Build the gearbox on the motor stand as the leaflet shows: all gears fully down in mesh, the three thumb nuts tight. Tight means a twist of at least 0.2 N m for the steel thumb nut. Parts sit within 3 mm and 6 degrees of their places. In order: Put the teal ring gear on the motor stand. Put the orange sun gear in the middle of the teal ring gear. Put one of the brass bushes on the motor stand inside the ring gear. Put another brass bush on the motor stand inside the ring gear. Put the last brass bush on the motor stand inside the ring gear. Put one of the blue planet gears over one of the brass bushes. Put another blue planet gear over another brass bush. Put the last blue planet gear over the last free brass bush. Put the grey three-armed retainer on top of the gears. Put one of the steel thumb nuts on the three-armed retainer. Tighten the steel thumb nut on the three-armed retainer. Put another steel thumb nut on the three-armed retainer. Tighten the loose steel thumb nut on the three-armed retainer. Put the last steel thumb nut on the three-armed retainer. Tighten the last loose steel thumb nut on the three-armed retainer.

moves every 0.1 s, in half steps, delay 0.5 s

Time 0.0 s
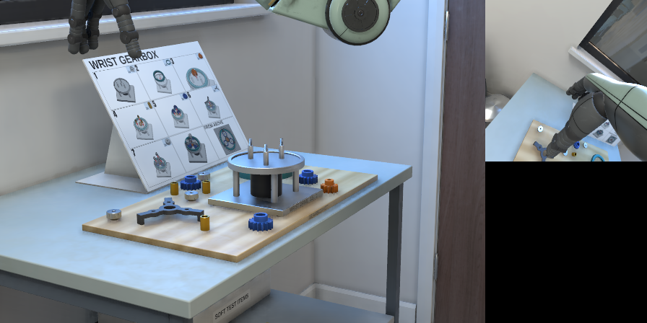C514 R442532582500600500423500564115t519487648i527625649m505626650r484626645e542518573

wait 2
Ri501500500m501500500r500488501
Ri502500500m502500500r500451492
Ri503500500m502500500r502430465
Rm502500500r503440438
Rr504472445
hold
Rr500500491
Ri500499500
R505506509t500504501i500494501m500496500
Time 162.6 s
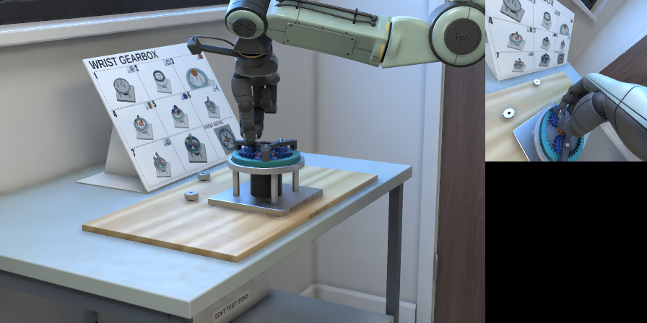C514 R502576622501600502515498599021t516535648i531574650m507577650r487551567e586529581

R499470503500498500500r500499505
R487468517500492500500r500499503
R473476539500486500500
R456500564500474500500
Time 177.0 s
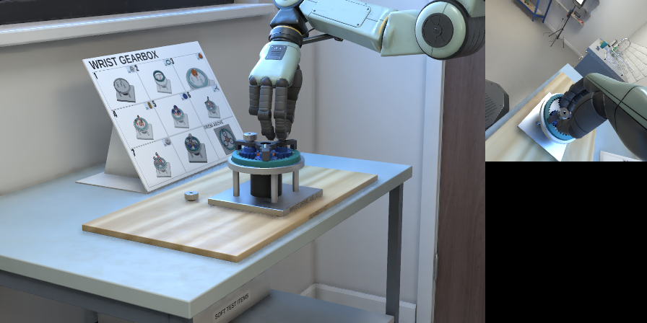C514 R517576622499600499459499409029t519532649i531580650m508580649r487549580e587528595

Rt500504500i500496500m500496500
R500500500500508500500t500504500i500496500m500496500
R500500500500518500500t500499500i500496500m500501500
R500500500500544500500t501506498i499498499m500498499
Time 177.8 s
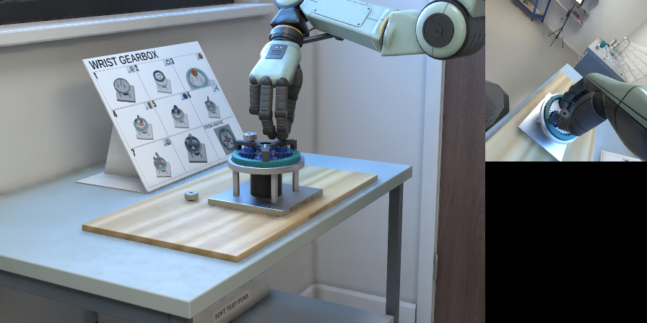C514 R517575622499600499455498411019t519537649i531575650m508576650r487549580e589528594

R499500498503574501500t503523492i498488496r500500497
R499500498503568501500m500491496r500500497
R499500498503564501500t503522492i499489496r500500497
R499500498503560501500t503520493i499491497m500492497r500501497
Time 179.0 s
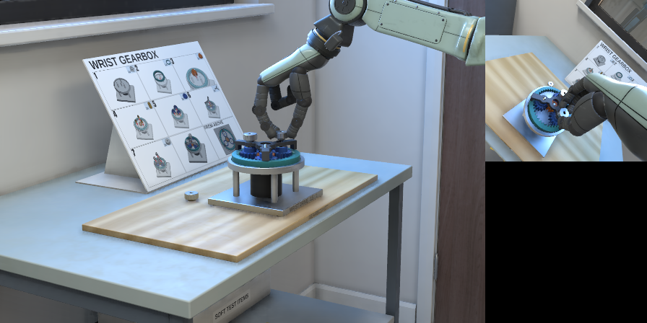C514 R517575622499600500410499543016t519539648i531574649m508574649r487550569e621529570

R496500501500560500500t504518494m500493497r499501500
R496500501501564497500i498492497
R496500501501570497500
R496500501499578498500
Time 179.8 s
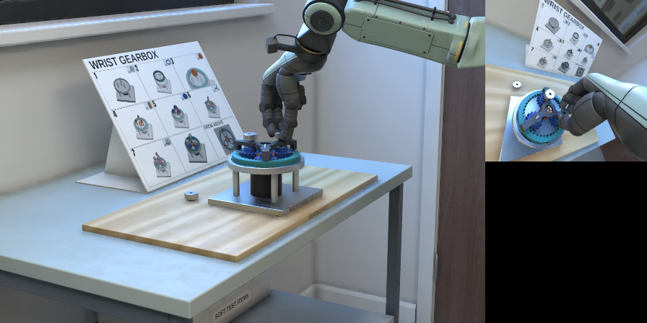C514 R517575622499600502473498596016t519538648i531574649m508574649r486552568e612530578

hold
R499500503499502498500
hold
Rt503516496i499493498m500494498
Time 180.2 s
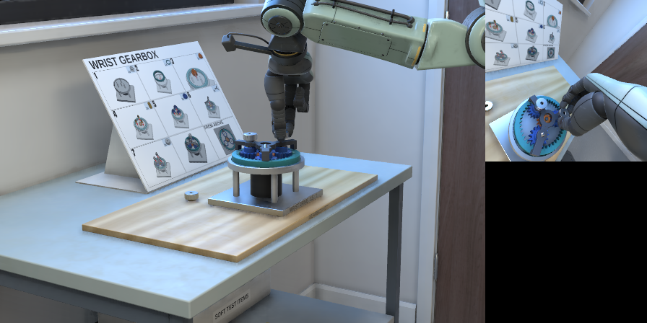C514 R516575622499600502529499596016t519539648i531574649m508574649r486552568e595530580

Rt501506498i500497499m500498499
R499500503499498498500t500499500i500501500m500501500
R501500502500488500500
R500500500500476500500i500501500m500501500
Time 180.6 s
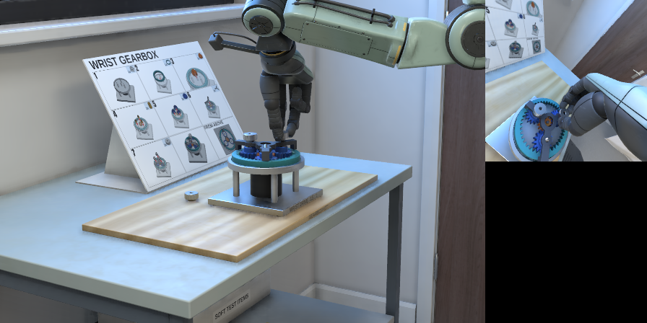C514 R516575622500600501539499592016t518539648i530574650m507574649r486552568e593530580

R500500500499450498500t501500500i500502500m500501500
R502502499499422498500t500499500i500503500m500503500
R504500499500414500500t500497500i500504500m500504500
R504500501501420502500
R503500501501428502500m500501500r500499502
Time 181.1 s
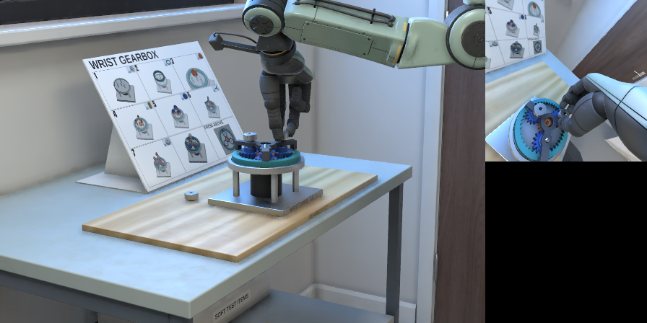C514 R516575622500600502533499594020t518536648i531575650m507575649r486552568e595530580

R502500499501434502500t501499500m501501500r500498506
R502500499499438503500i500501500r501497508
R502500499499444503500r501498508
R500500500501448502500r500499506
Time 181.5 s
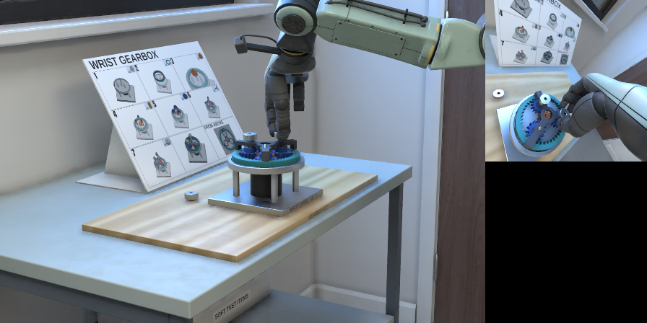C514 R516575622501600501479499598025t518534648i531578650m507578649r486552568e612530577

R503502501500450500500
R501500502498452501500r500500502
R500500500499452503500
R500500500501450502500
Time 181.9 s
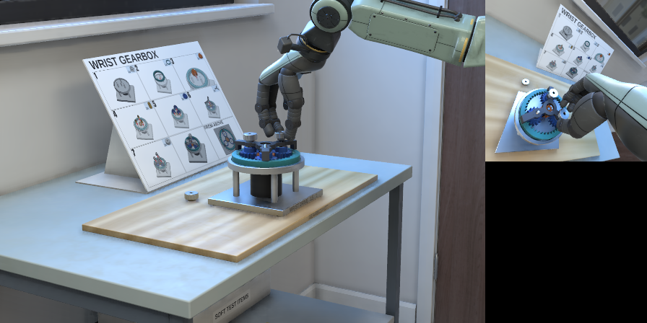C514 R517575622500600501435499576028t519533648i531580650m508580649r486549574e621529573

R501500502500450500500
R501500502500448500500
R501500502498444501500
R499500503498440501500
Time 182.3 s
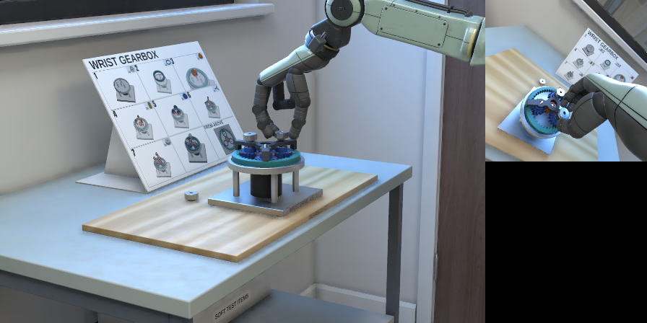C514 R517575622499600500412499547028t519533648i531580650m508580649r486548579e620529570

R501502502499434498500
R501502502499426498500
R499500503499416498500
R499500503499408498500
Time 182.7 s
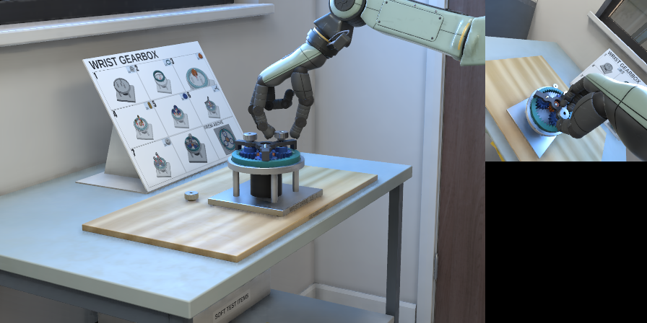C514 R517575622498600500400498509028t519533648i531580650m508580649r487548579e614530571

R499500503499408498500
R498500501497422499500
R500498500499444496500
R502498499499470496500
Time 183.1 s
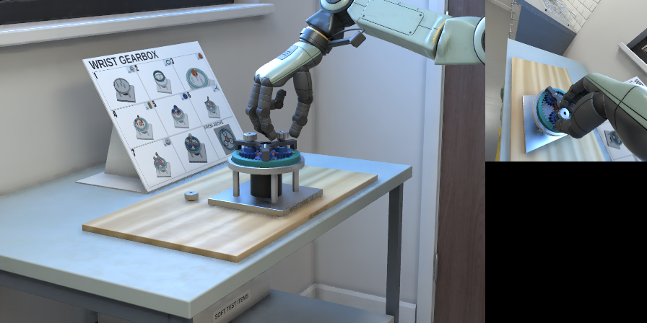C514 R517576622498600500410498457028t519533648i531580650m508580649r487548579e602530582

hold
hold
hold
Rt500502500i500499500m500499500
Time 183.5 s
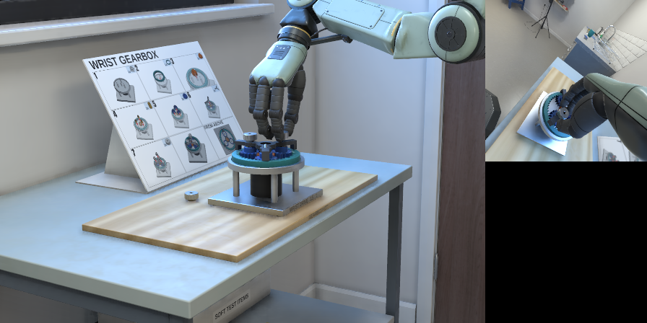C514 R516576623498600498452498412028t519533648i531580650m508580649r487548579e589528594

R498502501502502499500t500504500i500496500m500496500
Rt500504500
R500500500500504500500t500504500i500496500m500496500
R500500500500512500500t500503500i500496500m500496500
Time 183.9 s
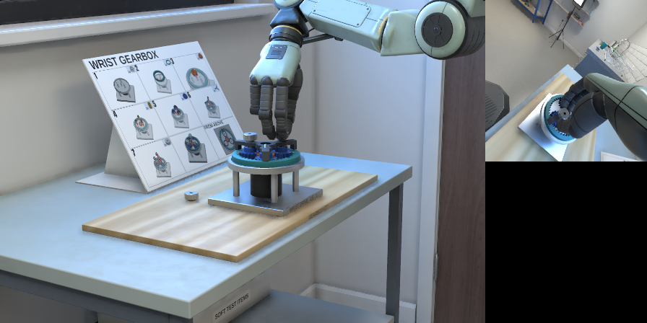C514 R517575622499600498459498409028t519533648i531580650m508580649r487548579e587527596

R500500500500524500500t501500500i500501500m500501500
R502500499500556500500t501510497i499496498m500497498r500500498
R502500499501586502500t502520494i498491497m499493497r500500496
R503500497503592501500t503525491i498488496m499489496
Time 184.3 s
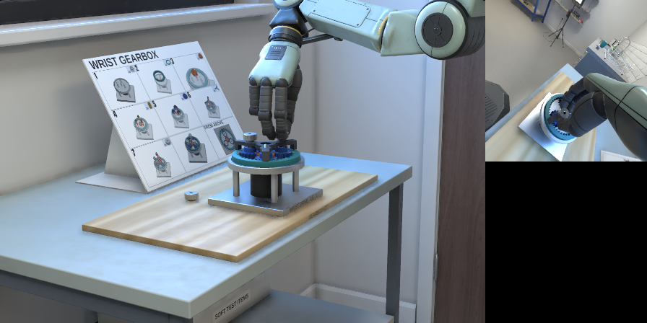C514 R516576623500600498458498409021t519536649i531577650m508576649r487548579e587528595

R501498496503590501500t504524491i498488496r500500496
R499500496501582502500t505524491i498487496m500489496r500500497
R499500498501574502500r500500497
R499498498501566502500m500490496r500501497
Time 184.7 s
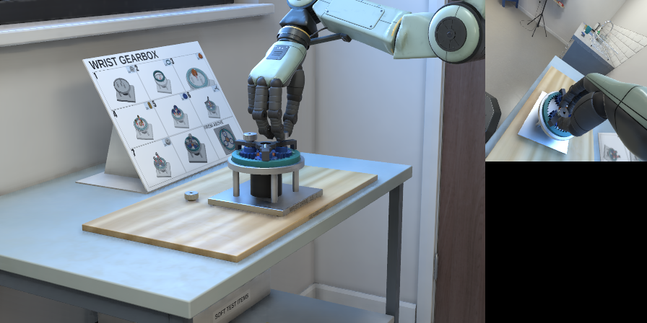C514 R517576623500600499425499433017t519539648i531576649m508574648r487548578e597530587

R499498496503560501500m500491496r500501497
R497500497503558501500t504522493i498489497r500501497
R497500497503554501500
R497500499501552502500t504521493i498490497m500492497r500501498
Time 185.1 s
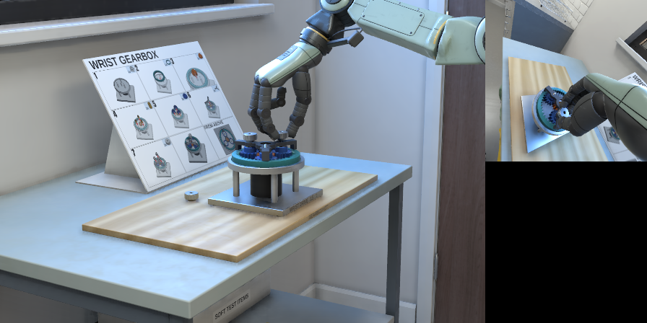C514 R517576622499600499401499490015t518539648i531575649m508573649r487548573e610530574

R497500499501550502500t504520493m500493497
R497500497502550499500t504519494i499492497m500494497r500501498
R497500497502550499500t504518494r500502499
R496500499500550500500
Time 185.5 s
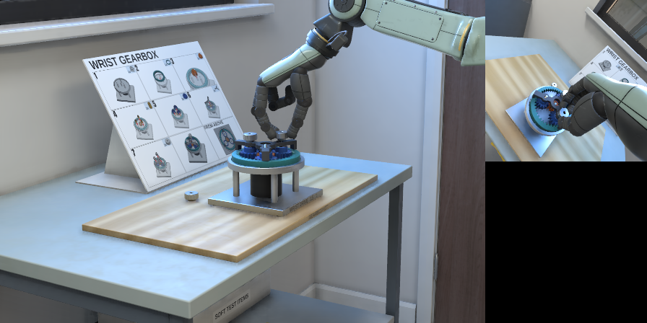C514 R517576622499600501406499533016t518539648i531574649m508573649r487550570e619529570

R496500499500554500500t505519494i498491497m499492497
R496500499502558499500t505521493i498490497
R496500499502562499500t506522493m499491497
R494500500500568500500m500492497
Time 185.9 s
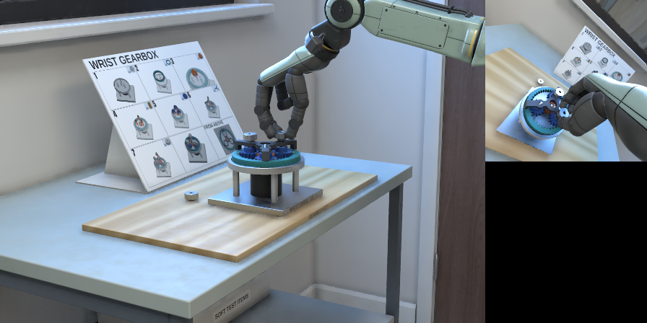C514 R517576622499600501425499566016t518539648i531575649m508574649r487551568e622529572

R494500502500574500500
R494500502500580500500t505521493
R494500502501580497500
R494500502501570497500
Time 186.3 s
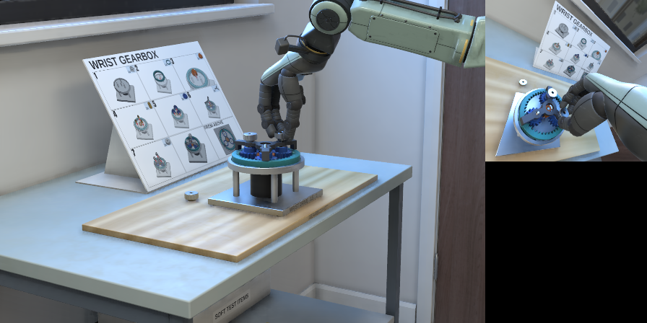C514 R517576622499600502460498591016t518539648i531574649m507573649r487552568e617530576

R494500502499552498500
R495498504499526498500
hold
Rt506520493i498492497m500493497
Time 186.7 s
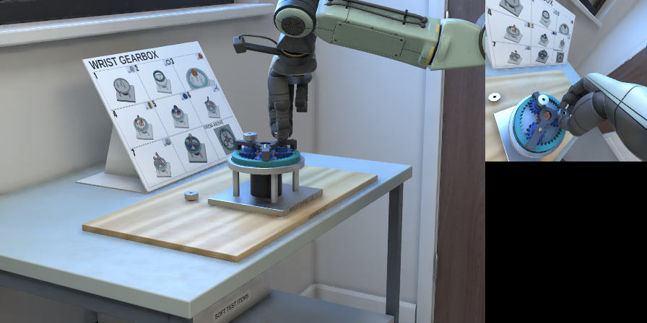C514 R517576622500600502517498599016t518539648i531574649m508573649r487552568e601530579

R497500503
Rt504512497i499495499m500496499
Rt500502500i500499500m500499500
R497500503500494500500t499500500i501500500m500501500
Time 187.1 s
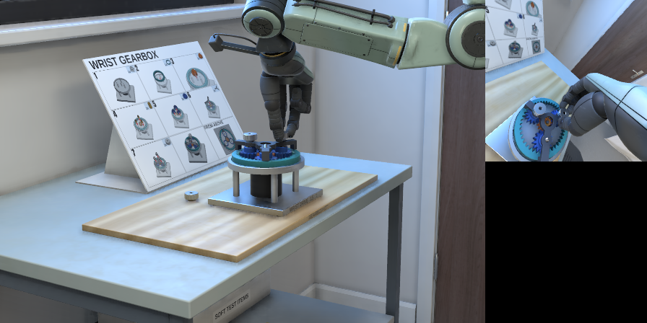C514 R516576622501600502539498592016t518539648i531574649m508573649r487552568e592530580

R497500503500484500500t500500499i500501500
R498500501500466500500t501500500m500501500
R500500500500438500500t501500500i500502500m500501500
R502500499500418500500t501498500i500504500m500503500
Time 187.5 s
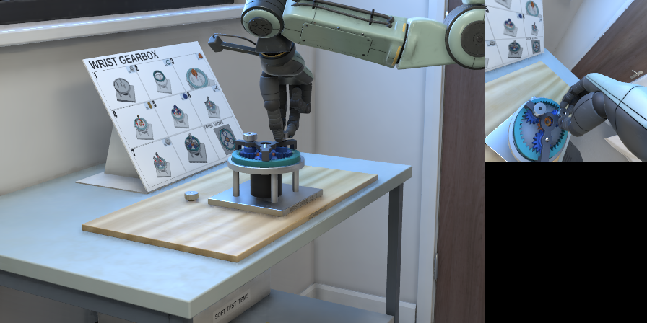C514 R516576622501600502539498592017t518537648i531575649m508573649r487552568e592530580

R504500499500418500500i500502500m500503499
R504500499500424500500
R502500499499430503500t501499500i500501500m500502500r500498504
R501500502499436503500t501499500r500499506
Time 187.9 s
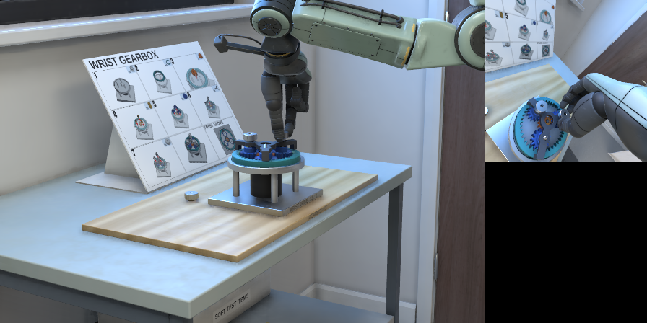C514 R516576622501600502513498599021t518535649i531576649m508575649r487552568e601530579

R501500502501442502500i500502500m500501501r500499506
R502502499501446502500m500501501r500499506
R502502499501450502500r500498505
R503500501498452501500r500498505
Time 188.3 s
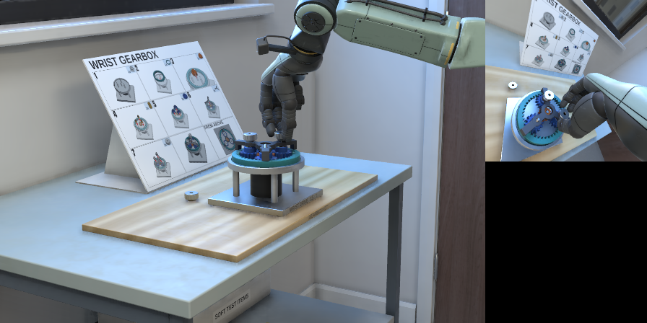C514 R516576622500600502455499589026t518533648i531578649m508578648r487552568e617530576

R501500502498452501500
R501500502500450500500
R501500502500450500500
R500500500500448500500
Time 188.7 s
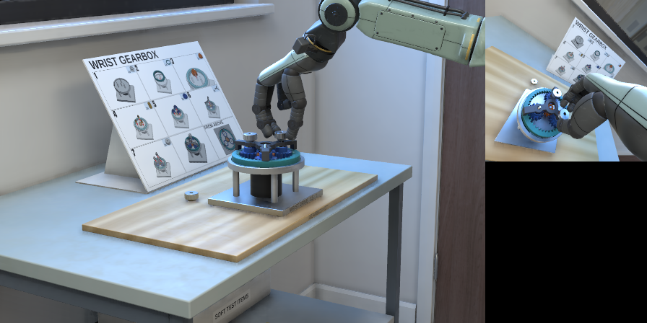C514 R516576622499600502423498563028t519533648i531580649m508580650r487550577e622529572

R500500500500446500500
R501500502498442501500
R499500503498438501500
R499500503499430498500
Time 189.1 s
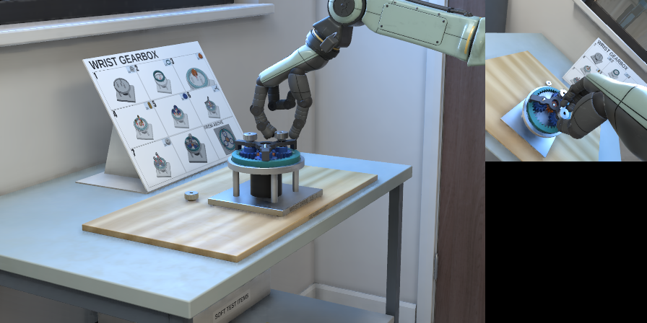C514 R517576622499600501405499530028t519533648i531580649m508580650r487548579e619529570

R501502502499422498500
R501502502499414498500
R499500503499408496500
R499498503499412496500
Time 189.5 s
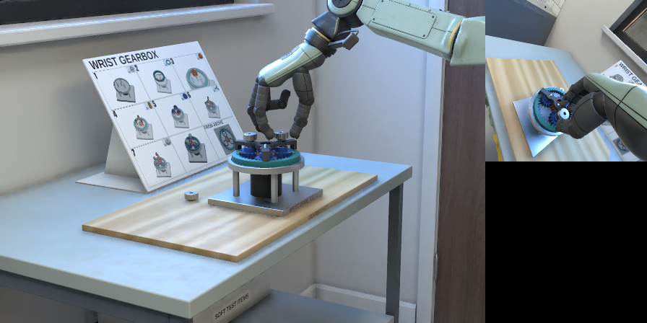C514 R517576622498600500401498486028t519533648i531580649m508580650r487548579e610530574

R499498503499428496500
R500500500499454496500
hold
R502500499499496498500
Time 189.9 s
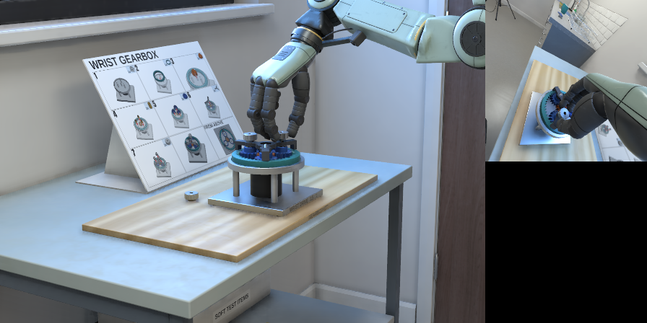C514 R517576622498600500429499430028t519533648i531580649m508580650r487548580e596530588

hold
R500500500t501499500i500502500
Rt501502500i500498500m500497500
Rt501504500i500497500m500495500
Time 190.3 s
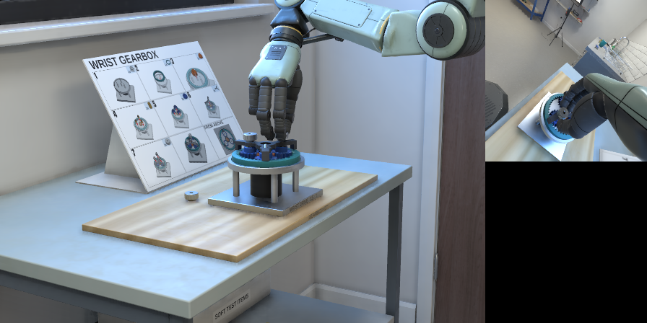C514 R516576623499600499459499409028t519533648i531580649m508580650r487548580e587528595

R502500499500502500500i500493500
Rt500503500i500497500m500495500
R500500500500508500500t500502500i500497500m501500500
R500500500500518500500t500503501i500502501
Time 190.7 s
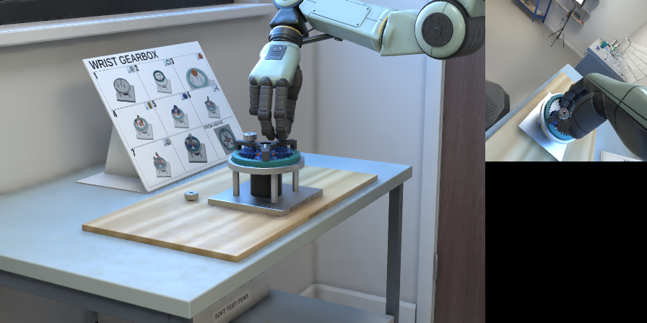C514 R516576623500600499459499409028t519533648i531581649m508579650r487548580e587527595

R500500500500544500500t500504499i500498500m500497499
R502500499500576500500t501513496i499493498m499491497r500500497
R503500497500592500500r500500496
R503500497501590502500t503514495i498492497
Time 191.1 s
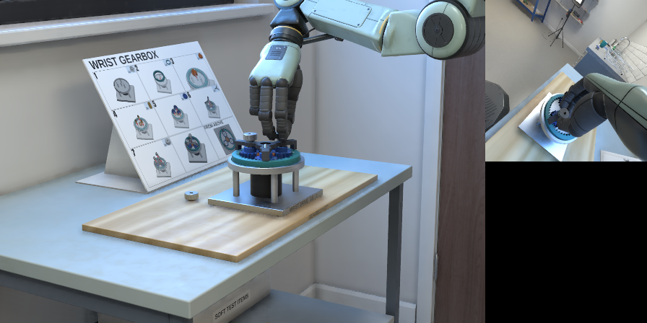C514 R517576622500600499456499410020t520536648i531576650m508575650r487548580e588528595

R501500497501584502500t504516495i498491497m500493497r500500497
R501500496501576502500t504518494i498490496m500492496r500500497
R501500496503570501500t504521493i498489496m500491496r500500497
R499498496503564501500r500501497
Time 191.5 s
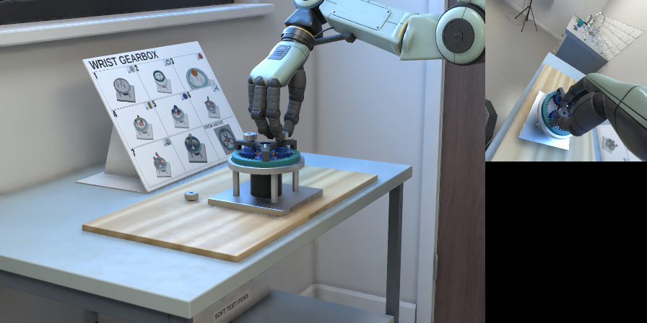C514 R517576623500600499419499442017t518538648i531576650m508573649r487548577e599530585

R499498496503558501500t504523492i498488496r500501497
R499498496501554502500t505523492r500501497
R499498496500552500500r500501497
R499500496500552500500t505522493
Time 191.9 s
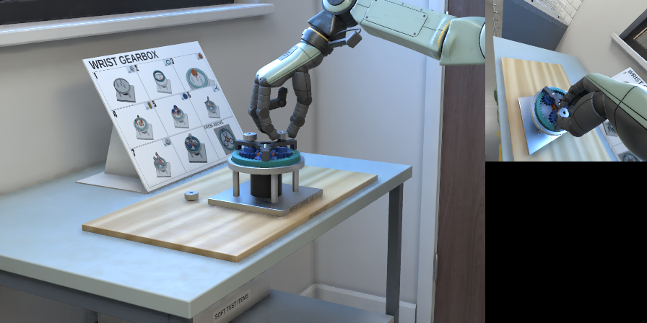C514 R517576622499600499400499497016t519538648i530575649m508572649r487548573e612530573

R497500497503550501500
R497498497503548501500t505521493r500502499
R497500497500550500500
R495500498500554500500i499489497m500493497
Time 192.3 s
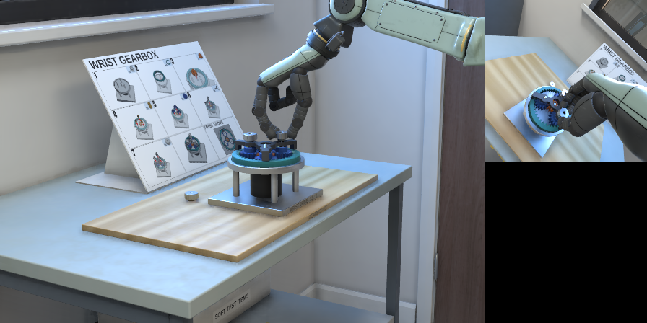C514 R517576622499600500408499538016t519539648i530575649m508572649r487550569e619529570

R495498498502556499500
R496498499502558499500
R496500499500564500500t505520494
R494500500500572500500t504519494
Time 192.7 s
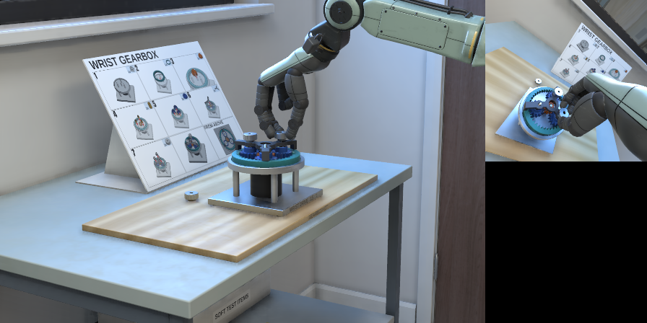C514 R517576622499600501429499570016t519539648i530575649m508572649r487552568e622529572

R494500500499578498500i498490497m499494498
R494500500499582498500t504519494
R494500502501574497500
R494498502501560497500t505518494m500495498
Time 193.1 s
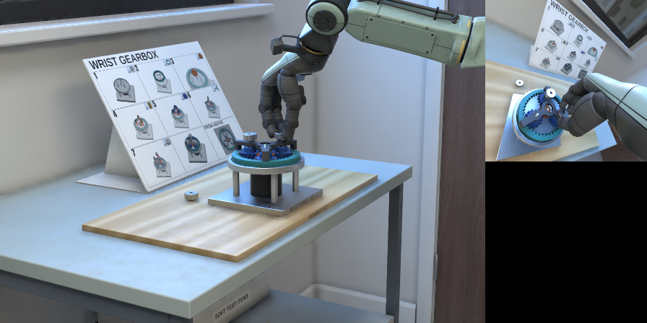C514 R517576622499600501466498594016t519539648i531575649m508572649r487552568e615530577

R494498502499536498500i498491497
R497500503499514498500
hold
R497500503500500500500
